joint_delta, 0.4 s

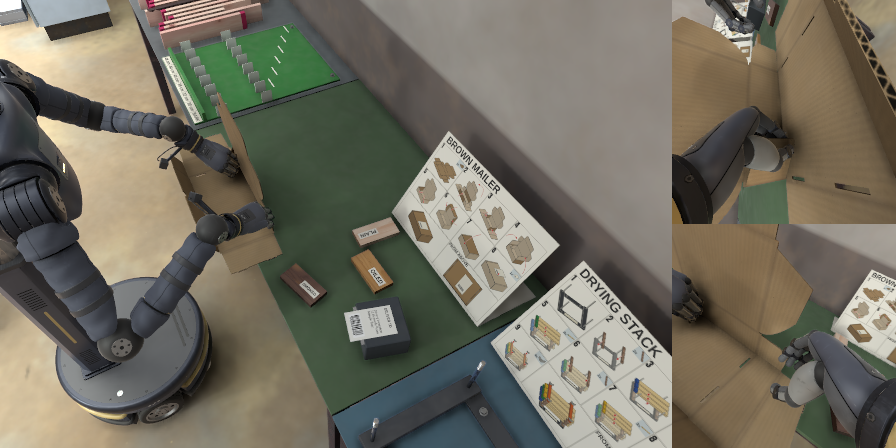R joints 4 37 -6 119 47 -64 17, 491 -217 886, 10 34 -93, 97 19 18, 36, tips 15 21 124, 21 72 126, 4 73 125, -12 73 121, -28 75 109. L joints 27 29 -50 108 25 -56 -22, 523 60 819, 48 15 -86, -36 93 -4, 0, tips 19 -44 122, 20 -56 126, 5 -50 124, -12 -49 120, -24 -48 109. Torso joints 698. Base. Camera 301 -1047 1933, 29 54 -79, 88 -48 0

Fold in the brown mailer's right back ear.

R557500499344614555400501t500500500i500501500m500500500r500499500l500500500 L500496491469509509490500t499480491i500516494m500505497r500500500l497499500 T499 B500500500
